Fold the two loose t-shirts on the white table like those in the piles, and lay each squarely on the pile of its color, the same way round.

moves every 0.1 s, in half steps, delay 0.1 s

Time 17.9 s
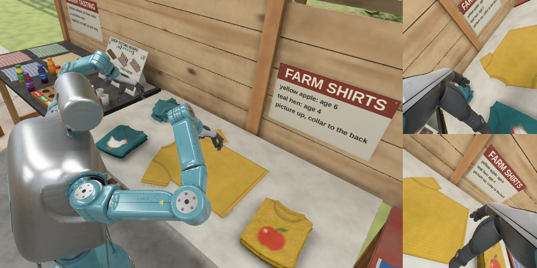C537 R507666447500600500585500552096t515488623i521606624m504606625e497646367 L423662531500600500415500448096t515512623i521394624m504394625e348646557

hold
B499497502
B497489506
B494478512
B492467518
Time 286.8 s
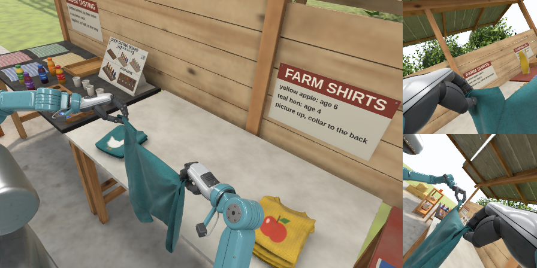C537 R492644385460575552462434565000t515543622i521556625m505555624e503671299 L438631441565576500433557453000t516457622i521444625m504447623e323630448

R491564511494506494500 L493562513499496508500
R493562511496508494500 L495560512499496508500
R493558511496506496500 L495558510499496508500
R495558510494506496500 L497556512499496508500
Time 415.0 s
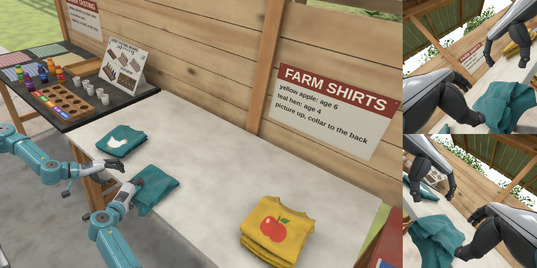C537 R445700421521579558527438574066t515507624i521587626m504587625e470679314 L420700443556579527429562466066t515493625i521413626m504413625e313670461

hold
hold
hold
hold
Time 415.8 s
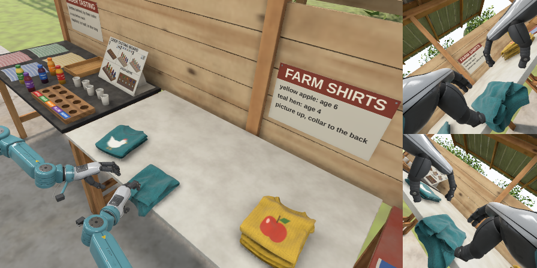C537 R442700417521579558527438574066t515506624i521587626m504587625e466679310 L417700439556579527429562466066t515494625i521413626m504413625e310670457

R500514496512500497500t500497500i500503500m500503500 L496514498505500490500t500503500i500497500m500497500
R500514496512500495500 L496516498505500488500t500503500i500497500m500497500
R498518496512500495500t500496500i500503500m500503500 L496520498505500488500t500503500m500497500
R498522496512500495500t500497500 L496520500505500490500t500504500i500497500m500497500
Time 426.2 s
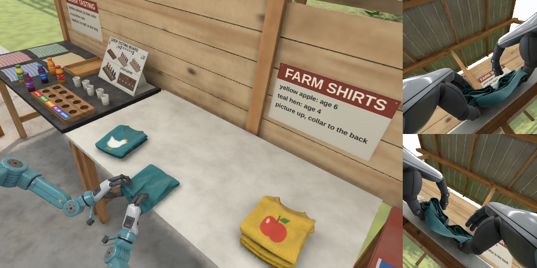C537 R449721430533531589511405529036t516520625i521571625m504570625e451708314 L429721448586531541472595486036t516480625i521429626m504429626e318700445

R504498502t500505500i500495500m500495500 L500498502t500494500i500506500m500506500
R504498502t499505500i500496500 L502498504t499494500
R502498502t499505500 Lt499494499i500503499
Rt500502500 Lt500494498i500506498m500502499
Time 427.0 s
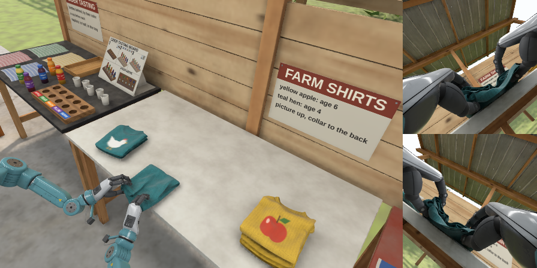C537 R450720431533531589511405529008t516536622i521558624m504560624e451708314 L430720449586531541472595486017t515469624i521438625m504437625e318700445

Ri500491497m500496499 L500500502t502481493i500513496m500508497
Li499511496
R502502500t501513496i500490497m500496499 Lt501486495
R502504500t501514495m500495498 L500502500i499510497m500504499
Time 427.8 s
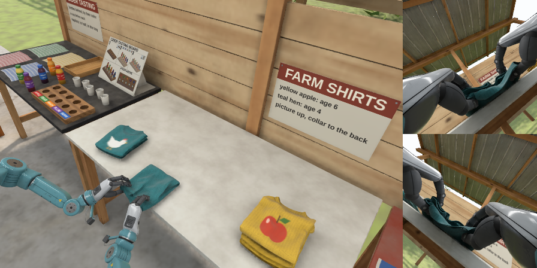C537 R450721430533531589511405529005t516537623i521557624m504557624e451708314 L429721449586531541472595486004t515463623i521444624m504443624e318700445

Rt501516494i499487495m501494498
L500500500
Lt501483494i499512496
hold
Rt501517494
Lt501482493m500506498
Li498512495
hold
Rm500494497 Lt502481493
Lt502481493
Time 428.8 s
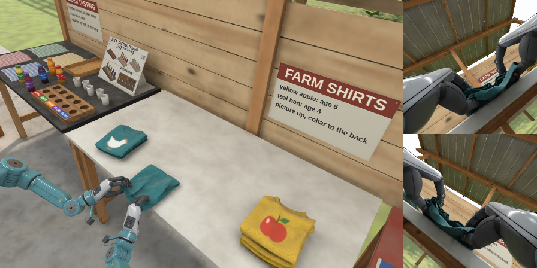C537 R450721430533531589511405529004t516537623i521557625m505556625e451708314 L429721449586531541472595486004t516463623i521444625m504444625e318700445

Lm500506497
Ri499486495 Li500513495
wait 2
Rm500493498
Rt501518493
hold
L498502502
Ri500486495
hold
Rt501519493
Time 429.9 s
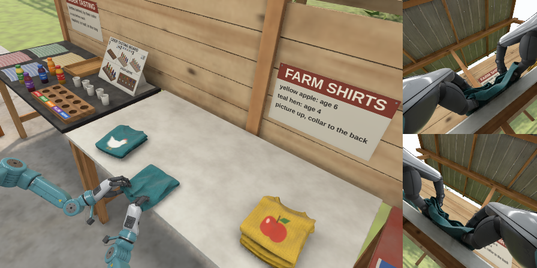C537 R450721430533531589511405529004t516537624i521556625m504555625e451708314 L429721449586531541472595486004t516463624i521445625m504444625e318700445

Ri498486494m500493497
Rt501520493
R502496500498500502500 L502494500498500502500
R502490502496500502500 L502490500496500504500
R502486502494502504500i500485494e510486499 L502486502494500506500
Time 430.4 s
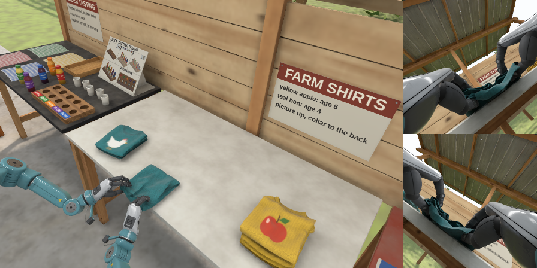C537 R450721430532531589512405529004t516536624i520556625m504555625e451708314 L429721449586531541472595486004t516463624i521445625m504445625e318700445

R502484502494502504500e512486499 L500486502494500506500
R504482502494500504500 L500482502494500504500
R504482504494500504500 L502480504494500504500
R502480504494500504500 L502478504496500504500
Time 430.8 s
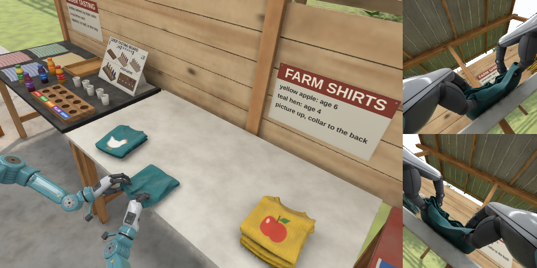C537 R451717431532537587515407534004t516536624i521556626m504555625e454705314 L430717450584537540468593482004t516464624i521445625m504445624e316698447

R502478504494500504500 L502478502494500506500e499478510
R504476504493500509500 L502478504493500509500
R504476502489500511500 L502476504489500511500
R504476504487500511500m501493497 L502476506487500511500
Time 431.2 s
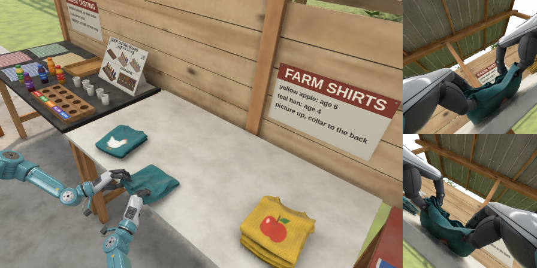C537 R451713432530543585520410538004t516536624i521556625m504555625e455703313 L430713451582543538463590477004t516464624i521445625m504445624e316694449

R504472504487500511500t502521492 L504472504487500511500
R504472504487500513500 L504472506487500513500
R504470504487500513500 L504472504487500513500
R504470506487500511500 L504470506487500511500
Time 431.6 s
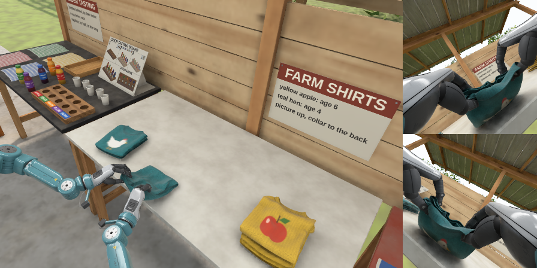C537 R452708432526553581527416547004t516536624i521555625m504554625e458697314 L431708451578554533455584469004t515464624i521445625m504445624e315688451

R504470506487500511500 L504468504487500511500
R504468504487500513500 L504468504487500513500
R504468504487500513500 L504468504487500513500e505452512
R504468504487500511500 L505468508487500513500
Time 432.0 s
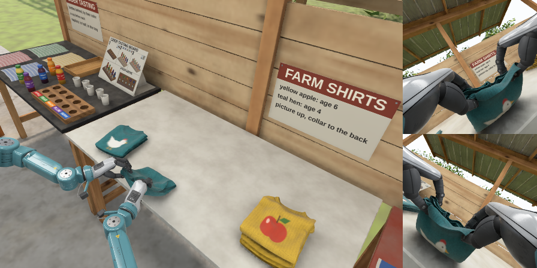C537 R453702433521562576533422554004t516536624i521555625m504554625e462690315 L432702452573562528450577462004t515464624i521445625m504445624e316681454

R506470506487500511500 L505470508487500513500
R506470506487500511500 L502470506489500513500
R504470504487500513500m500493497 L502470504489500511500
R504470502487500513500e511452509 L504470504487500511500
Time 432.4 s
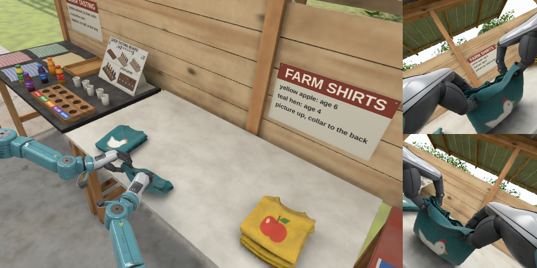C537 R454696434515571569540432562004t516536624i521555625m504554625e464681317 L432696453567571521442568454004t515464624i521445625m504445624e317672455

R504470504487500513500 L504470504485500513500
R504470504485500513500 L504470504485500515500
R502468504485500513500i499485494 L502468504487500513500e510448497
R504468504487500513500 L502470504487500513500
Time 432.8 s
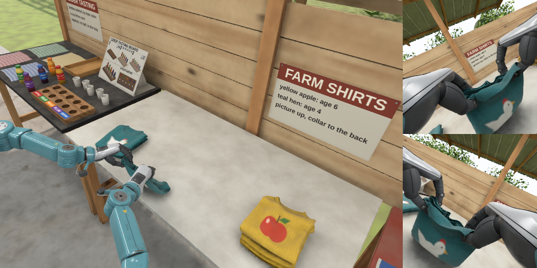C537 R454690434509578562545442567004t516536624i521555625m504553625e466672319 L433690454561578514437558448004t515464624i521445625m504445624e318663456

R504468504487500513500 L502468504487500513500
R504470504485500513500 L504470504485500513500
R502470504485500513500 L504470504485500513500
R502470502487502513500 L502472504487500513500
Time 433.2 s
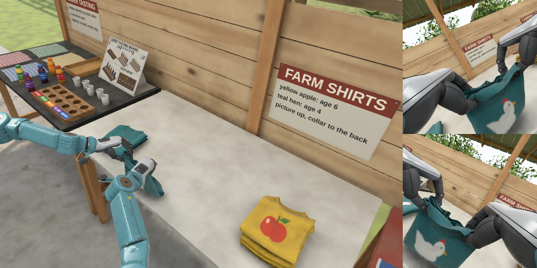C537 R455683435500585552551455573004t515535624i520555625m504553625e466663322 L433683454552585505432545442004t515464624i521445625m504445624e320654455

R502470502487500511500 L502472502487500513500
R502472504485500511500 L502472502487500513500
R504474504485500513500e493464515 L502472504485500513500e513462489
R504474502487500513500 L502474504485500513500
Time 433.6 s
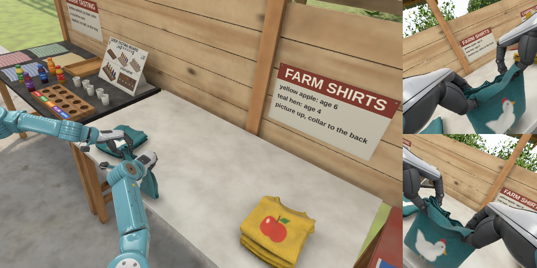C537 R455678435492590543555468577004t515535625i520554625m504553625e465657325 L433678454544590496428533438004t515464624i521445625m504445624e322647454

R502476502487500513500t502523491 L502474502487500513500
R500478502489500511500 L500476502489500511500
R500478502493500509500 L500478500493500509500
R502478500492500507500 L502480500494500506500
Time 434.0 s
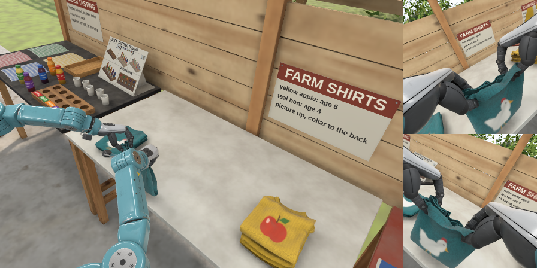C537 R455673435484592535557479580004t515535625i520554625m504553625e463651328 L433673455536592487426521436004t515464624i521445625m504445624e324641452

R502478500492500507500 L502478502492500507500
R500478502492500507500 L500480502492500507500
R500480502492500507500 L500480500494500506500
R502484500494502504500 L502482500494498506500
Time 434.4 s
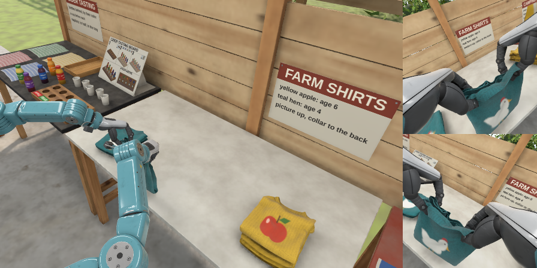C537 R455669435480593531558485580004t515535625i520554625m504553625e461648331 L434669455533593483425515435004t515464624i521445625m504445624e327639450

R502486500494500504500 L502486502492498507500
R500488500492500507500 L502488502492500507500
R500490502492500507500 L500492502492500507500
L500496500
